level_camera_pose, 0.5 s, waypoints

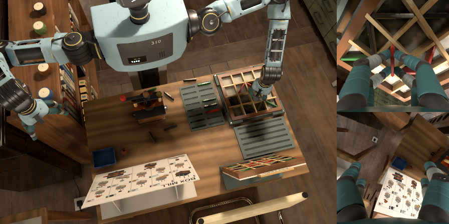R -439 879 307, 0 100 0, 73 0 68, 112, tips 19 -66 131, 19 66 131, -19 66 131, -19 -66 131. L 403 1193 547, 4 100 3, -84 1 54, 0, tips 18 7 130, 19 -9 131, -19 -8 130, -19 8 130. Base. Camera 1232, -2 93 36, 100 2 0
R390720327500600500573500568112t500500500i500500500m500500500r500500500 L601798387504600503416501554000t500500500i500500500m500500500r500500500 B500500500

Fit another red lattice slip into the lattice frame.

L601799387501600498416502554000t501473483i500542464m500540465r500461467
